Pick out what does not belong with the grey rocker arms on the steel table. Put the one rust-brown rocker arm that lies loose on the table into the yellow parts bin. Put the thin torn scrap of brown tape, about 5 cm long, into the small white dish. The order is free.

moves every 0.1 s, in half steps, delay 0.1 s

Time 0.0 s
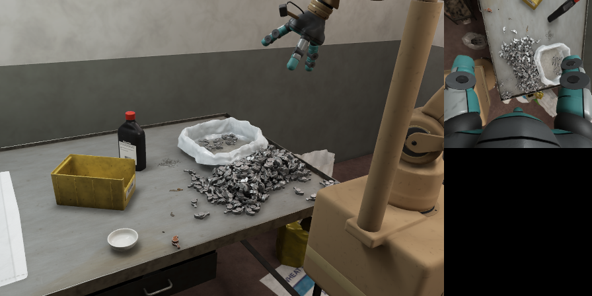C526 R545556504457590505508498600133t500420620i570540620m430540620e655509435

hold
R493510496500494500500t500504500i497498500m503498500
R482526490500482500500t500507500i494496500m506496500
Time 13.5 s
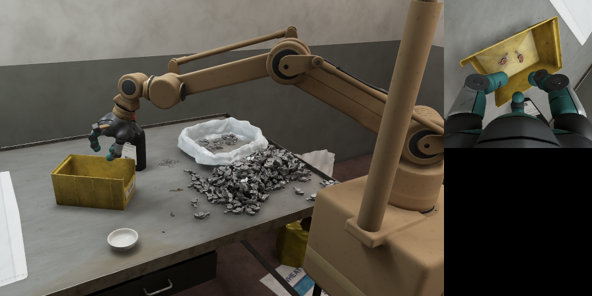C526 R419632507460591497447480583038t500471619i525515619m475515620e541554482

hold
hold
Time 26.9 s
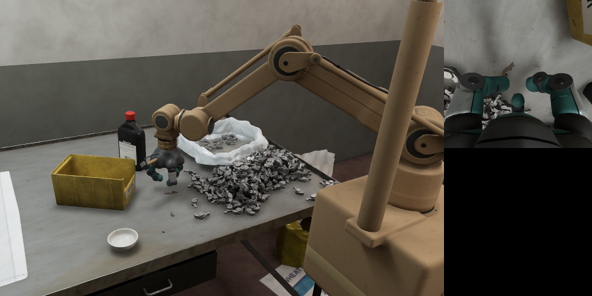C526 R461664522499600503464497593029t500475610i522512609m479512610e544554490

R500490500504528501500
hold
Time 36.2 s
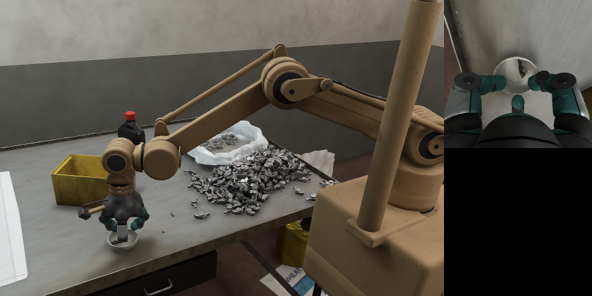C526 R442664452500600500483500598038t500470610i525514610m475515610e536561456

hold
R503476500500500503500t500498500i503502500m498501500
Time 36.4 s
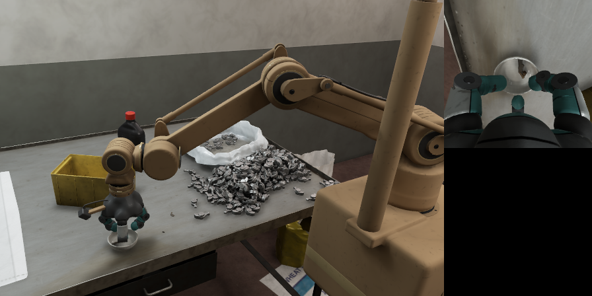C526 R442664452500600500483500598039t500470609i525515610m474515610e536561456

R504454501499500510500t500494501i506503501m495503501
R510440501499500526500t500491504i508505504m492505504
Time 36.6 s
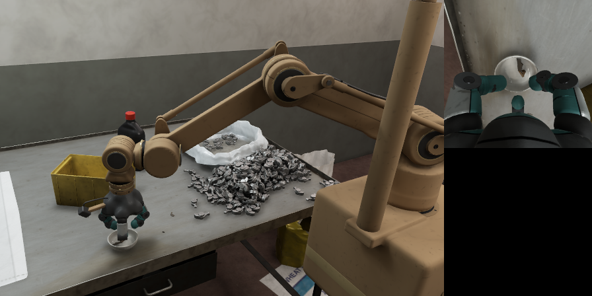C526 R442661452499600500483500598040t500469609i526515610m473515610e536560456

R514438502497500541500t500489507i510506507m490506507
R518436500496500551500t500488509i510506509m489506509
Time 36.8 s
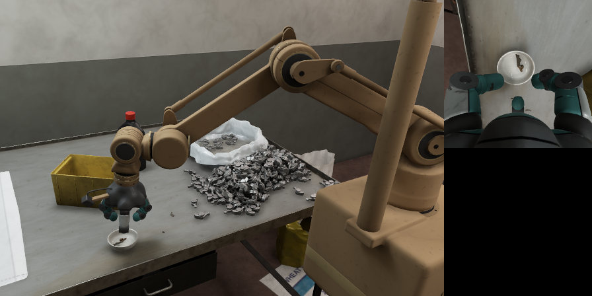C526 R443654452487599500483498598051t500464612i531518612m469518612e540551456

R520436501496500557500t500490507i509505507m491505507
R520434501496500557500t500493504i507504504
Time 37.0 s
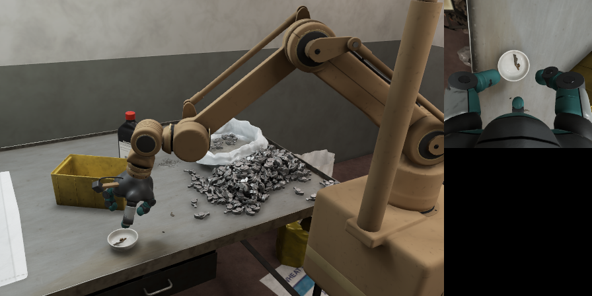C526 R445648452468595498483496599065t500457617i537521617m463521617e546540457

R520434501498500556500m497502501
R517442501497500550500
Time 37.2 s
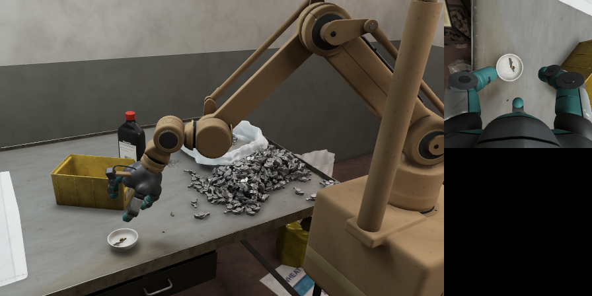C526 R447641452449586497484494599073t500453620i540523619m460523620e552532457

R514450502497500544500
R510462501499500536500
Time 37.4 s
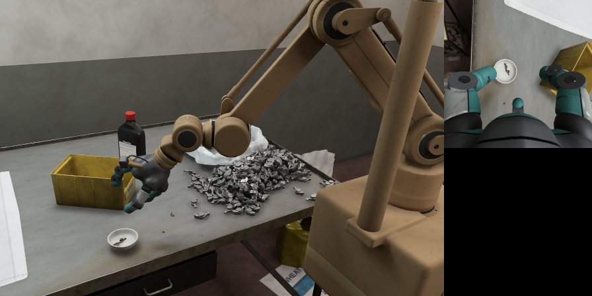C526 R449635452435576496486492599075t500452620i542524620m459524620e557526457

R507472501499500526500
R506486500500500513500
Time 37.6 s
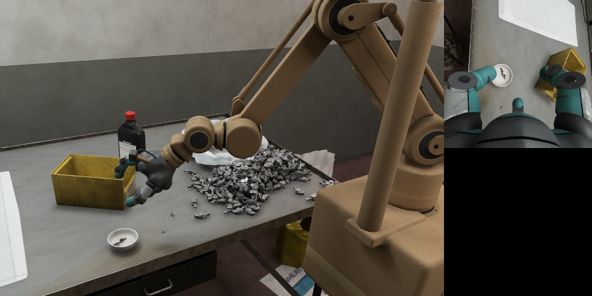C526 R450631452426567496487491599075t500452620i542524620m459524620e560524457

hold
R500498500
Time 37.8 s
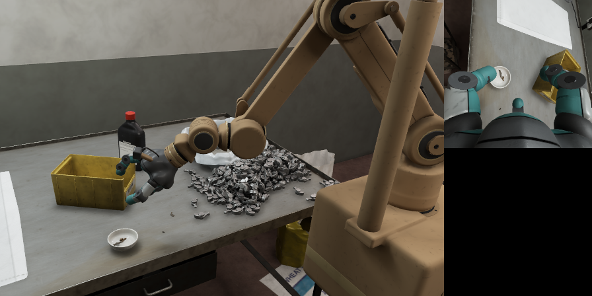C526 R450630452424565496487491599075t500452620i542524620m459524620e560523457

hold
R500500500
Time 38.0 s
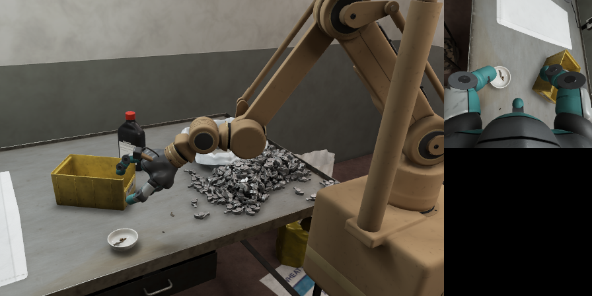C526 R450630452424565496487491599075t500452620i542524620m459524620e560523457

hold
hold
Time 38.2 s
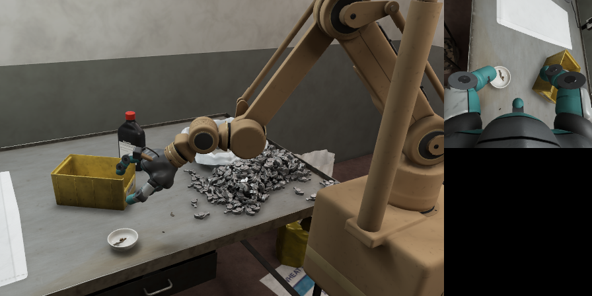C526 R450630452424565496487491599075t500452620i542524620m459524620e560523457

hold
hold
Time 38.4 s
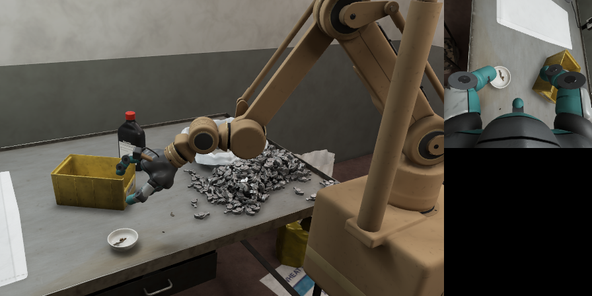C526 R450630452424565496487491599075t500452620i542524620m459524620e560523457

hold
hold
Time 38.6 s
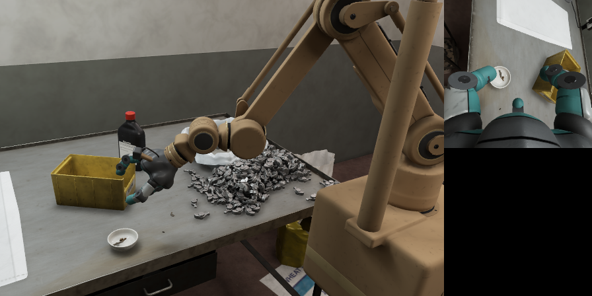C526 R450630452424565496487491599075t500452620i542524620m459524620e560523457

hold
hold
